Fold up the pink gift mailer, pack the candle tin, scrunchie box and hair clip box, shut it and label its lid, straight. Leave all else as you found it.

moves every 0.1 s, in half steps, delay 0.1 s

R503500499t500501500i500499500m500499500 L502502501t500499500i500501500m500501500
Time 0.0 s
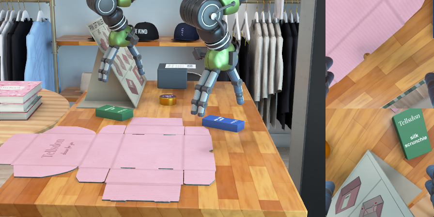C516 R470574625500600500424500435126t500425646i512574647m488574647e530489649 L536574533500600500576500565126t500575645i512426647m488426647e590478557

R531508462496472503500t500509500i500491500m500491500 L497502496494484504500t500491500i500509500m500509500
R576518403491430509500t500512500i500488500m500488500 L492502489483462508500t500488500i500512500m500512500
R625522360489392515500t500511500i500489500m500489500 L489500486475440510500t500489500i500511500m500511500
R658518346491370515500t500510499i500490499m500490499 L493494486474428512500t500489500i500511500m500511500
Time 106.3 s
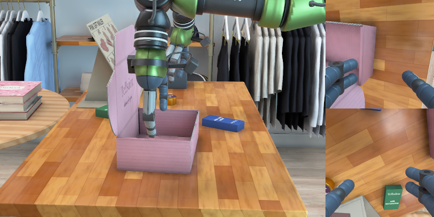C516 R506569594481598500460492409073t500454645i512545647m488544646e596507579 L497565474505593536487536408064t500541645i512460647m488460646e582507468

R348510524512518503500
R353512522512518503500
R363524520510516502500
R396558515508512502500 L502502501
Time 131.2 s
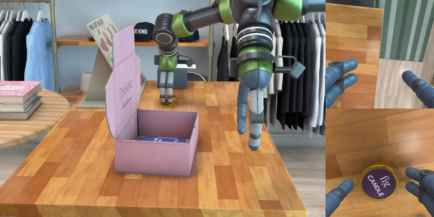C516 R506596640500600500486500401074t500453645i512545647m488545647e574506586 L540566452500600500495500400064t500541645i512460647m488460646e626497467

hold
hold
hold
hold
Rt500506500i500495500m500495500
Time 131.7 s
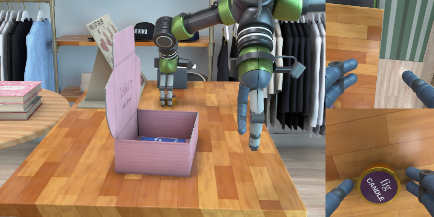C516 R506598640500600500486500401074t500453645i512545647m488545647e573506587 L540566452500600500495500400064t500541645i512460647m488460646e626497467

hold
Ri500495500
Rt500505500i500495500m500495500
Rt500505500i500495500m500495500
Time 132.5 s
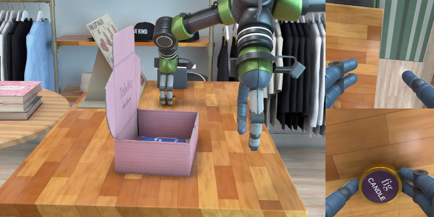C516 R506598640500600500486500401054t500464645i512535647m488535647e573506587 L540566452500600500495500400064t500541645i512460647m488460646e626497467

Rt500499500i500499500m500495500
Rt500503499i500498499m500497499
Rt500507499i500495499m500495499
Rt500512498i500493499m500494499
Rm500493499
R500472500i500492499m500492498
R500418500501502498500
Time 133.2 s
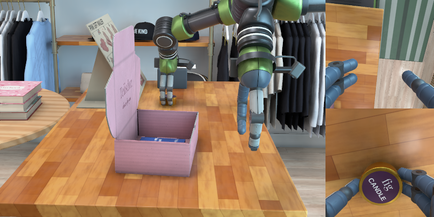C516 R506598640500600500486500401050t500467645i512533647m488533647e573506587 L540566452500600500495500400064t500541645i512460647m488460646e626497467

R500378491501500498500
R500364476500496500500
R500388443500482500500
R498424404500464500500
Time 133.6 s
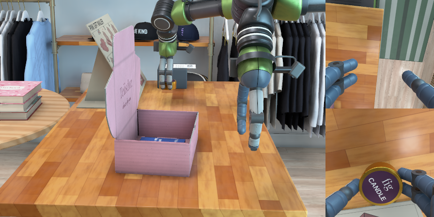C516 R505581639500600501486501401049t500467645i512533647m488533646e578507584 L540566452500600500495500400064t500541645i512460647m488460646e626497467

R497460369498448499500
R497484346498438499500
R496496335498436499500
R496502330498434499500
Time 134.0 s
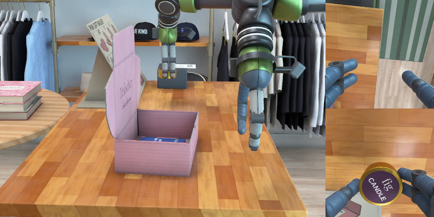C516 R505571620500600501511501401049t500467645i512533647m488533646e589507579 L540566452500600500495500400064t500541645i512460647m488460646e626497467

R496504330498434499500
R496504330498434499500
R494504329497434501500
R495504327496434500500
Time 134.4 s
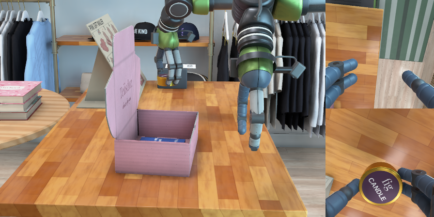C516 R504571592501600501547501412049t500467645i512533647m488533646e597507579 L540566452500600500495500400064t500541645i512460647m488460646e626497467

R495504327496434500500
R495504327498434499500
R494510334498438499500
R494524347498442499500
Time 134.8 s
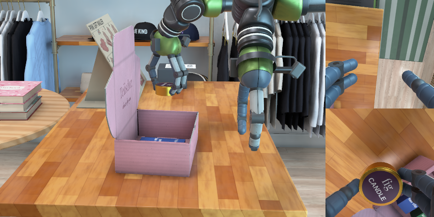C516 R503571563500600501576500436049t500467645i512533647m488533646e596507581 L540566452500600500495500400064t500541645i512460647m488460646e626497467

R496528381496456498500
R500522429
R501512470497488501500
hold
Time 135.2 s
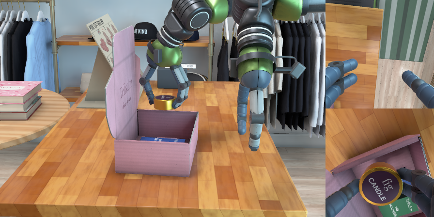C516 R502575542501600501591499459049t500467645i512533647m488533646e590507579 L540566452500600500495500400064t500541645i512460647m488460646e626497467

R501502498
hold
R500506500
R502530501498494499500
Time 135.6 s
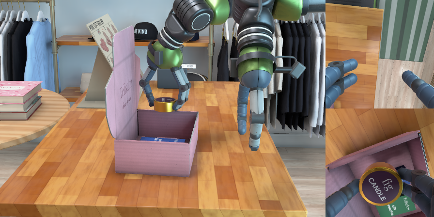C516 R502575541500600500592500460049t500467645i512533647m488533646e590507579 L540566452500600500495500400064t500541645i512460647m488460646e626497467

R505556504497490501500
R506576507499490502500
R506582507
R504574506
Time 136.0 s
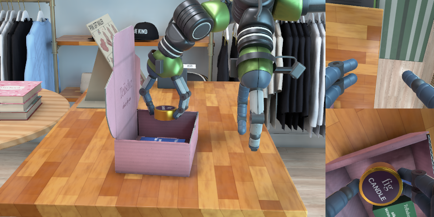C516 R503582541500600500593500464049t500467645i512533647m488533646e590507579 L540566452500600500495500400064t500541645i512460647m488460646e626497467

R503562504
R502548501
R503536499
R501522494
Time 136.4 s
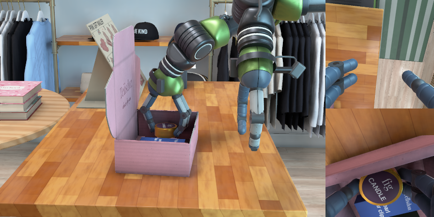C516 R503593542500600500594500465049t500467645i512533647m488533646e588507578 L540566452500600500495500400064t500541645i512460647m488460646e626497467

R500512487
R497506483
R498504481
R499506488
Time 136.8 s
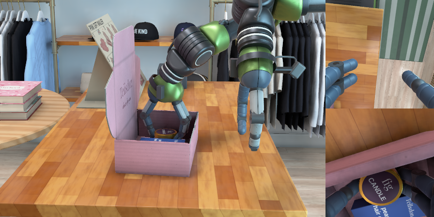C516 R503596540500600500594500465049t500467645i512533647m488533646e586507577 L540566452500600500495500400064t500541645i512460647m488460646e626497467

R501506494
R501506498
hold
hold
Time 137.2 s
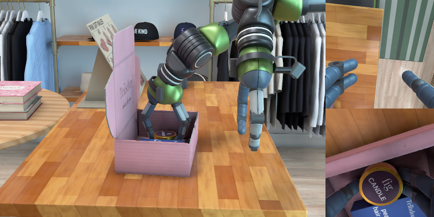C516 R503597539500600500594500465049t500467645i512533647m488533646e585507576 L540566452500600500495500400064t500541645i512460647m488460646e626497467

hold
Rt500505499i500496499m500496499
R500500500t500499500i500499500m500499500
R500498500t500498500i500502500m500501500
R500496500t500497500i500503500m500503500
R502492501t500497500i500504500m500504500
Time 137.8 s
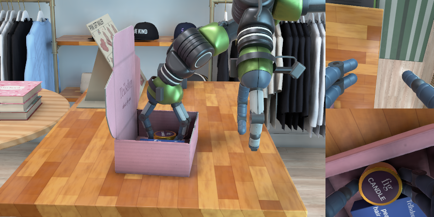C516 R502596539500600500594500465053t500464645i512534647m488534646e585507576 L540566452500600500495500400064t500541645i512460647m488460646e626497467

R504484502t500493500i500507500m500508500
R504460502m500506500
R502432501
R502402501
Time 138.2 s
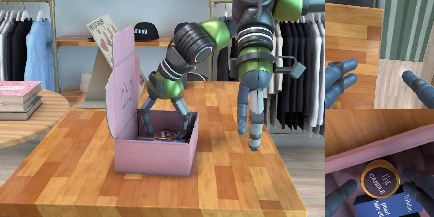C516 R503592539500600500594500465065t500458645i512540647m488541646e586507577 L540566452500600500495500400064t500541645i512460647m488460646e626497467

R502390501501500498500
R502416501
R502454501
hold
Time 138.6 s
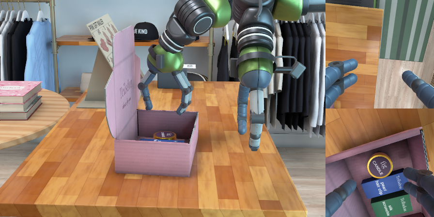C516 R503576539500600500594500465067t500457645i512541647m488541646e590507579 L540566452500600500495500400064t500541645i512460647m488460646e626497467

hold
hold
Rt500504500i500496500m500496500 L465494513502526501500t500496500i500504500m500504500
Rt500512500i500488500m500488500 L428488526501552503500t500488500i500512500m500512500
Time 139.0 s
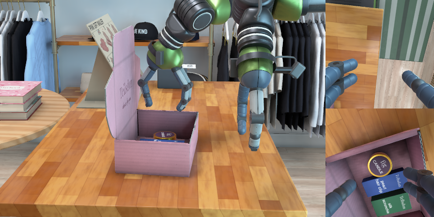C516 R503575539500600500594500465067t500457645i512541647m488541646e590507579 L540566452500600500495500400064t500541645i512460647m488460646e626497467

Rt500512500 L399482537503572504500t500488500
R501500507t500512500i500488500m500488500 L391480540503580504500t500488500i500512500m500512500
R503480541497506501500t500511500i500489500m500489500 L389478539503580504500t500499500i500502500m500501500
R506458582495512502500t500503500i500497500m500498500 L389478539503582504500t500495499i500504499m500504499
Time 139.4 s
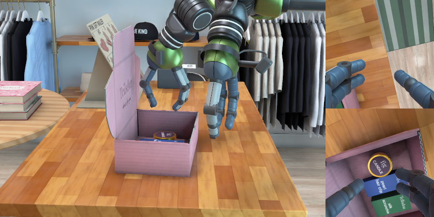C516 R503574539500600500594500465042t500470645i512529647m488529646e590507579 L524563457499600502456501410039t500528646i512472647m488472646e619500466

R510442615495516502500t500502500i500497500m500498500 L391478540503580504500t500495500i500505500m500505500
R511434629495518502500t500501500i500498500m500499500 L391478540505580504500t500495500m500505500
R510432630495518502500t500506499i500495499m500495499 L391478540505580504500t500497500i500504500
R503434625495518502500t500501500i500499500m500499500 L387478538505578504500t500498500
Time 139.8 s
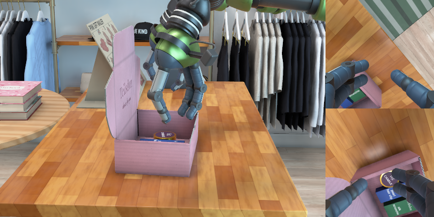C516 R504565558499600496590499457034t500474645i512525647m488526647e599507583 L505559464499600505420502440031t500524645i512477647m488476646e607504467

R474444603495514502500t500504499i500497499m500497499 L381478533503564504500t500494498i500505498m500504499
R442456577497510501500t500500501i500499500m500498500 L377480531502546501500t500499500i500502500m500501500
R415470540t500502500i500498500 L384482532502526501500i500499500
R410480509t500505498i500496499m500496499 L398486538i500498501
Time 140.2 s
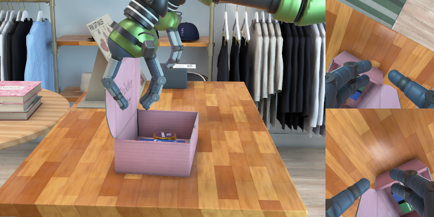C516 R498555574498600493586498450028t500477645i512522646m488522646e601507580 L485555470500600506404502471025t500521645i512480646m488478646e590507468

R430490474t500499500i500500501m500500501 L434490551
R458494449 L470494563
R481498432i500502501 L498496574
R490498427t500499501 L512498574
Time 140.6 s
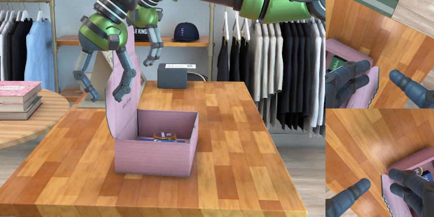C516 R487553570499600494586498449027t500477645i512521647m488522647e589507579 L474554479501600507403503474027t500522645i512478647m488478646e576507469

R494500446 L510500553
R496500471
L500502509
hold
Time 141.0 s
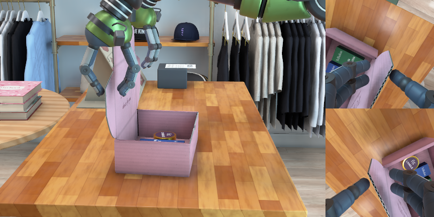C516 R486553562498600494586498449028t500477646i512522647m488522647e585507578 L475553487500600507403502474027t500522645i512478647m488478646e576507470

R503502499
hold
hold
hold
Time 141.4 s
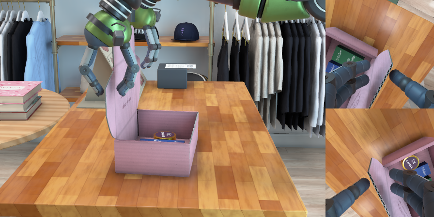C516 R486553561498600494586498449028t500477646i512522647m488522647e585507578 L475553487500600507403502474027t500522645i512478647m488478646e576507470

L504500500
R503502499
hold
hold
hold
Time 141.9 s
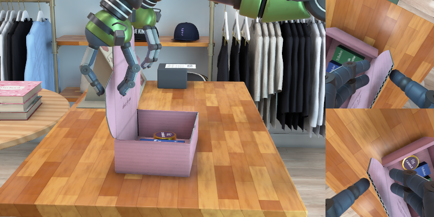C516 R486553561498600494586498449028t500477646i512522647m488522647e585507578 L475553487500600507403502474027t500522645i512478647m488478646e576507470

Rt500505500i500494500m500494500 Lt500496500i500505500m500504500
hold
Rt500505500m500494500 Lt500496500i500505500m500504500
Rt500505500i500494500m500494500 Lt500496500i500505500m500504500
Rt500505500i500494500m500494500 Lt500496500i500505500m500504500
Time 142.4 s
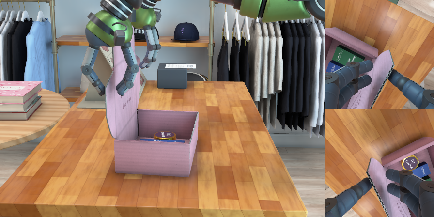C516 R486553561498600494586498449018t500482646i512516647m488517647e585507578 L475553487500600507403502474019t500519645i512483647m488482646e576507470

Rt500505500i500494500m500494500 Lt500496500i500505500m500504500
Rt500505500i500494500m500494500 Lt500496500i500505500m500504500
Rt500506500i500494500m500494500 Lt500496500i500505500m500504500
Rt500501500i500494500m500499500 Lt500495500i500505500m500504500
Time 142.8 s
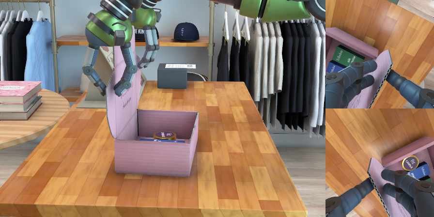C516 R486553561498600494586498449006t500487646i512510647m488511647e585507578 L475553487500600507403502474010t500514645i512488647m488486646e576507470

Rt500504498i500497498m500495498 Lt500501500i500506500m500504500
Rt500512494i500492496m500489495 Lt500501500i500506500m500504500
Rt500519490i500488493m500483492 Lt500496498i500503498m500502499
Rt500520490i500488494m500482491 Lt500486495i500507496m500507497
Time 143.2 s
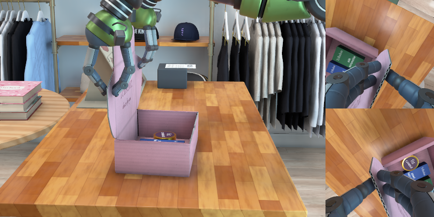C516 R486553561498600494586498450000t500490645i512504645m488510647e585507578 L475553487500600507403502474005t500514646i512494647m488489647e576507470

Rm500481491 Lt500479490i500511493m500512494
R507500499498510504500i500489494 L507502499502492501500t500480490i500512494m500515493
R518500500493528506500t500517491 L518504500507476503500i500512494m500516493
R528502497488546507500 L527504499512458503500
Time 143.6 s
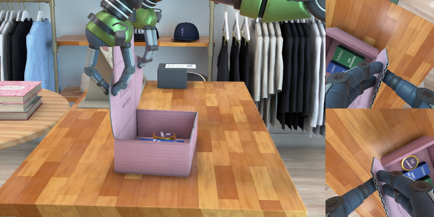C516 R486553561497600493585498447000t500491644i512503645m488509647e586507578 L475553487500600508404502472000t500508644i512497645m488490646e576507470

R534502494486558507500 L533506500516446503500
R533504491484562506500 L533506500517440501500
R530506488484562501500 L533508505517440497500
R527506484482560500500 L532508506516440494500
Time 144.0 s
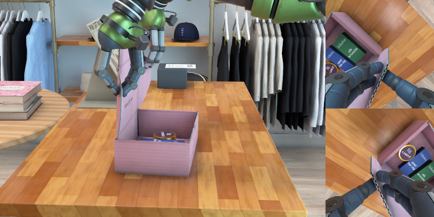C516 R491554560491599487564496424000t500491644i512503644m488510647e590507579 L480554487495599516417504445000t500508644i512497644m488489646e581507469

R527508480481560502500 L532510511518440495500
R529508476481564502500 L535510514520436496500
R529510472479572501500 L535512519520430496500t500484492m500516492
R526510468478576501500 L536512521522424495500
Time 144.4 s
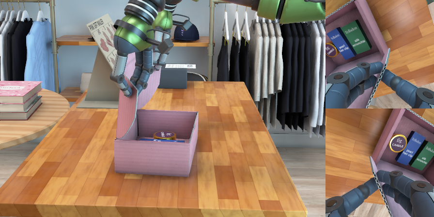C516 R496555557484597481534487407000t500492644i512504644m488509647e592507579 L486554489490597523441513420000t500508644i512497645m488490646e584507468

R524512467476580504500 L533514524523420498500
R524514467477574507500 L533516524524426500500
R525516470481562513500t500516492i500487494 L533518524523438507500
R523516475485544513500 L529516518518456508500i500514493
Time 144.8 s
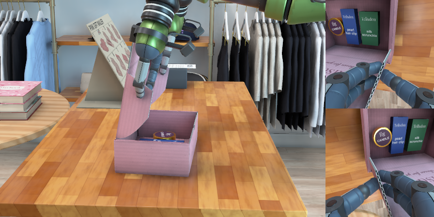C516 R499556552472594479491475404000t500492644i512505645m488508647e592507580 L491556492480594529481525405000t500508643i512496645m488491646e587507467

R516510485490526511500 L519512511512474508500
Ri500485493
hold
hold
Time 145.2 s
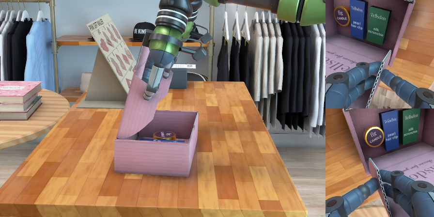C516 R502557549463591479478470407000t500492644i512505645m488507646e596507582 L494557494471591531495530405000t500508643i512496645m488491645e592507466

hold
R518518495500502515500 L520518505505498513500
R534532494500502529500 L538532504508494530500
R548546492503500541500t500515493i500484492 L550546501509496542500t500485493i500515492
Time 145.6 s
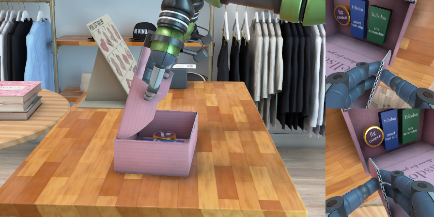C516 R502558549460589479478469408000t500492644i512505645m488507646e597507582 L494558494468589531495531405000t500508643i512495645m488491645e593507465

R550550492505496546500 L551550500509502546500
R546554495508490548500 L546554495506510549500
R541558497511486547500 L542556495501514549500
R537562497516484547500 L537560495497516549500
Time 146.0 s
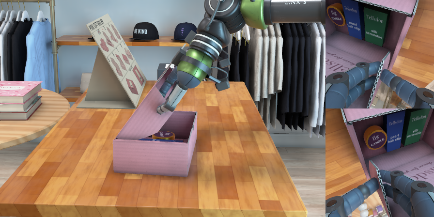C516 R510566548438576481489468406000t500492644i512505646m488507646e608504592 L502566493446576534486532406000t500508643i512495645m488492645e610503457

R531564499521484545500 L532564497494518550500i500516491m500513494
R525566498521486545500 L526566497494516550500
R521564499517488543500i500483490m500485492 L522564499496514547500
R513548500510492531500 L514548502498510532500
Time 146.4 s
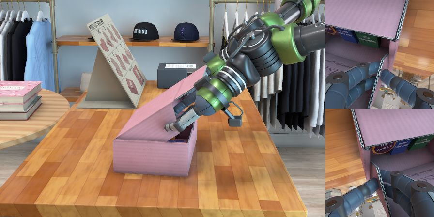C516 R514575548421560483504478403000t500492644i512505646m488507646e608503601 L506575492429559537470522407000t500508644i512495646m488492645e616499449

R507528499506496516500 L509528504t500485493i500517490
hold
L503506504499502502500
Li500518489m500511495
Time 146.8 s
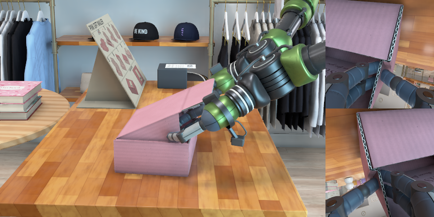C516 R515579548416551483508482402000t500492644i512505646m488507646e604503601 L507579492424551539466518408000t500508644i512495646m488493645e615500448

hold
Ri500482489m500486493
Rt500507497i500490495m500493497 L501502503t500493497i500510495m500506498
R500502500t500501500i500500501m500499500 L501500503t500501500i500501500m500501500
R500500500t500499500i500502500m500501500 Lt500501500i500499500m500499500
Rt500498500i500503500m500503500 L498498504t500502500i500497500m500497500
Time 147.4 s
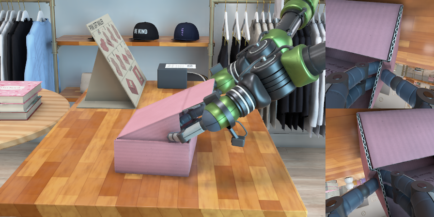C516 R515579548416551483508482402000t500491644i512506646m488507646e604503601 L508579492423551539465518408000t500509644i512494646m488492645e615500447

R501496498500500496500t500496499i500504499m500504499 L502496501500500496500t500503500i500496500m500496500
R506488496498500490500t500491500i500510500m500509500 L507488499498500490500t500507500i500489500m500492500
R520472496497500483500t500489501i500510501m500509501 L520474496497500483500t500509501m500492501
R536452495497500479500 L533452496497500479500t500508501i500491500
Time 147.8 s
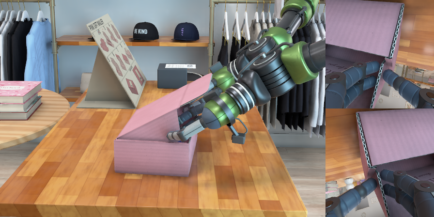C516 R516579548417553483508482402007t500486644i512510646m488511645e605503602 L508578492425553539466519408007t500514644i512490646m488489645e616499447

R547434493496500476500t500497501 L547436493497500474500t500504501m500496501
R553424491497500474500i500502500m500502500 L554426494497502474500t500501501
R545436494497500479500 L546436495497502479500m500498501
R529462496 L529460498
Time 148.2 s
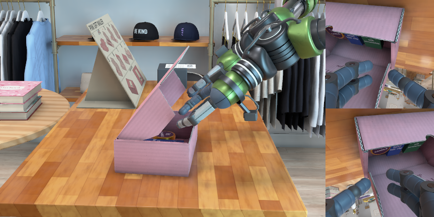C516 R522569547425563482505478402022t500479645i512518647m488518647e607501608 L514569491432563538468521408022t500521645i512482646m488482646e622495442

Ri500501500
hold
hold
hold
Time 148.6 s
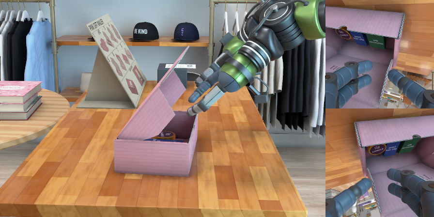C516 R526564546429567481504478403022t500479645i512519647m488519646e608500611 L518563491436567537469522408022t500520646i512481646m488481647e624493439

hold
hold
R497502501 L498504499
hold
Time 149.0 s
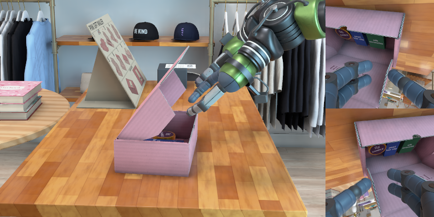C516 R526564546428567481504478403022t500479645i512519647m488519646e608500611 L518564491436567537469522408022t500520646i512481646m488481647e624493439

hold
hold
hold
R508492526t500498500i500503500m500503500 L501490470t500508500i500491501m500491500
R517480552 L501478441t500517500i500483501m500483500
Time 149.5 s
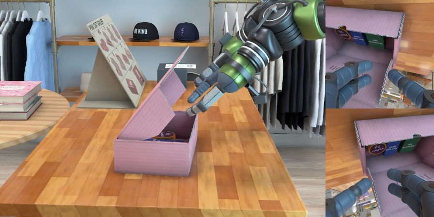C516 R526564547428567482504478403022t500479645i512519647m488519646e608500611 L518564491436567537469522408022t500520646i512481646m488481647e624493439

R525470574t500498500 L503470418t500524500i500476501m500476500
R521470583498498499500 L497464421496504498500t500527500i500473500m500473500
R508476586495496496500m500501500 L487460434490510498500t500525499i500474499m500474499
R496484580493494490500 L476458447482518496500m500482499
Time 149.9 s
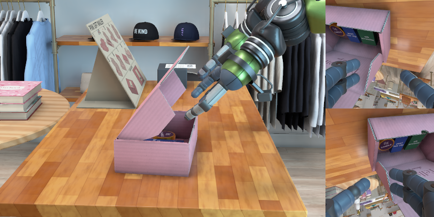C516 R529560556429568481504477403027t500477645i512522647m488521646e616495617 L518560480437568538469522408066t500542646i512460648m488460647e637490454

R478496561489490486500 L472466465478522494500
R463506538486486482500 L472476480475526493500t500503500
R451512525483484483500 L472484494475526493500i500499500m500499500
R448514522483484483500 L471484500475528493500
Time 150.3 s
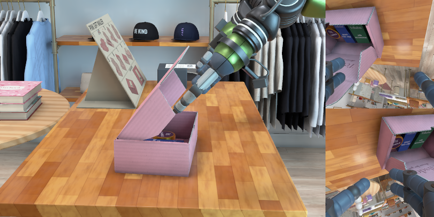C516 R527558568436572473507471405028t500477645i512522647m488522646e637491604 L514553474444574537459513410099t500559645i512442646m488442646e637491468

R444516525482484481500 L471484504474528490500
R424526531477478474500 L461478513466536488500
R402534536471472467500 L450474523457546484500
R380542539464464459500 L437468530449556483500
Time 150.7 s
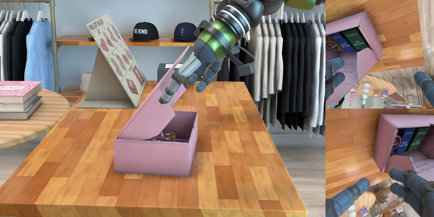C516 R517561570448575460512460409028t500477645i512522647m488522647e633497580 L510550474454582533444502417100t500559646i512442647m488442646e631495466

R367548539460460453500 L430464536443562480500
R366546523461460455500 L427462539439566478500
R373542498467466462500 L426460540436568477500
R390538457477476474500 L428460541436568477500
